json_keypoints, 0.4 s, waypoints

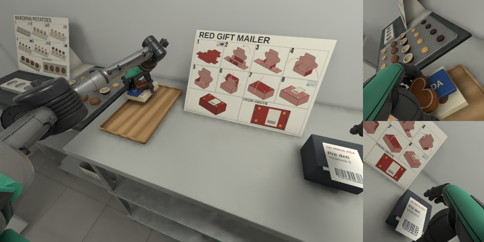R 428 -217 1042, 15 0 -99, 99 0 15, 96, tips 15 -12 123, 21 106 124, 4 106 125, -13 107 122, -28 103 103. L 636 437 935, 9 4 -100, -2 -100 -4, 79, tips 16 2 125, 21 -92 125, 4 -92 125, -13 -92 121, -28 -89 109. Base. Head 22 38. Camera 124 32 1324, 66 29 -69, 37 -93 -4
{"right": {"points": [410.3, -216.5, 1160.9, 370.6, -216.9, 1033.7, 485.4, -216.6, 1050.8], "thumb": [14.6, -12.3, 122.8], "index": [21.0, 106.1, 124.0], "middle": [4.1, 106.5, 125.5], "ring": [-12.8, 106.8, 121.9], "little": [-27.8, 103.2, 102.9]}, "left": {"points": [624.9, 432.6, 1054.7, 634.9, 388.0, 933.2, 636.8, 486.7, 937.3], "thumb": [15.7, 1.9, 124.9], "index": [21.1, -91.7, 125.4], "middle": [3.9, -92.1, 125.2], "ring": [-12.8, -92.0, 121.3], "little": [-27.8, -88.6, 109.5]}, "base": [0.0, 0.0, 0.000], "head": [0.383, 0.665]}

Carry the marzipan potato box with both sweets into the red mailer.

{"right": {"points": [410.0, -216.8, 1160.9, 370.3, -217.1, 1033.7, 485.0, -216.8, 1050.8], "thumb": [14.7, -12.4, 122.7], "index": [21.1, 105.4, 123.9], "middle": [4.5, 105.9, 125.3], "ring": [-12.8, 106.7, 122.0], "little": [-28.0, 104.5, 101.9]}, "left": {"points": [624.4, 432.1, 1098.6, 634.6, 394.8, 977.5, 636.1, 478.9, 980.9], "thumb": [15.7, -23.8, 125.1], "index": [20.9, -77.0, 125.4], "middle": [4.0, -85.0, 125.1], "ring": [-12.2, -88.2, 121.4], "little": [-27.7, -88.9, 109.3]}, "base": [0.0, 0.1, 0.000], "head": [0.382, 0.665]}
